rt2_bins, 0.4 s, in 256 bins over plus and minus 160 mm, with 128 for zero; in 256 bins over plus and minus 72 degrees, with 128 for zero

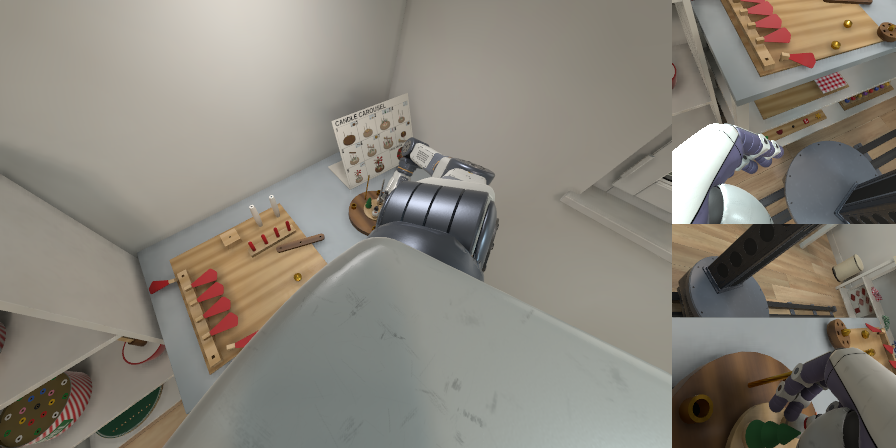R 211 -658 838, 27 7 -96, -29 96 -1, 30, tips 15 24 125, 24 69 126, 7 70 125, -10 40 65, -22 40 58. L 152 332 1006, -57 -36 -74, -79 49 37, 96, tips 15 12 123, 21 -106 124, 4 -106 125, -13 -107 122, -28 -104 102. Base. Head -58 55. Camera 89 -62 1521, 30 -49 -82, -85 -53 0

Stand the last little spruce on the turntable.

0 128 128 176 128 128 128 160 128 126 128 128 130 128 128 130 129 128 128 128 128 128 129 128 128 128 128 128 128 0 128 128 128 128 128 128 128 128 128 128 128 128 128 128 128 128 128 128 128 128
